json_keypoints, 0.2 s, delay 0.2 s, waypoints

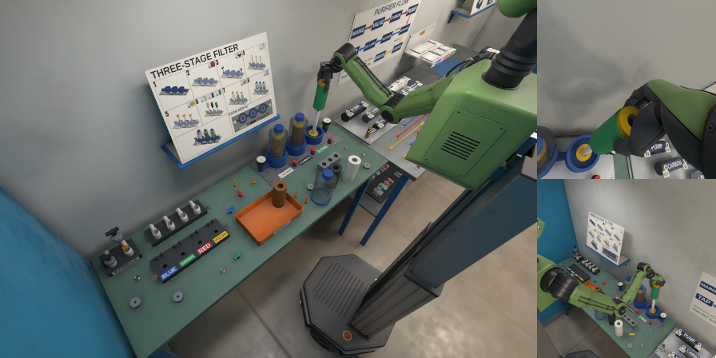R 605 -376 321, 0 0 -100, 75 -66 0, 48, tips 15 16 124, 24 79 125, 6 80 126, -10 43 55. Base. Camera 108 692 1010, 38 -52 -77, -78 -62 3
{"arm": {"points": [604.9, -376.0, 441.5, 578.7, -353.4, 321.6, 630.4, -398.3, 321.4], "thumb": [15.4, 15.9, 124.3], "index": [24.1, 79.0, 125.4], "middle": [5.6, 79.7, 125.6], "ring": [-10.1, 43.0, 55.3]}, "base": [0.0, 0.0, 0.000]}

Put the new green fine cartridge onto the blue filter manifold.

{"arm": {"points": [604.1, -375.5, 437.5, 583.5, -358.0, 317.5, 624.6, -393.7, 317.5], "thumb": [17.3, 44.3, 117.2], "index": [22.0, 64.1, 122.5], "middle": [6.2, 64.8, 121.2], "ring": [-10.1, 43.1, 55.2]}}
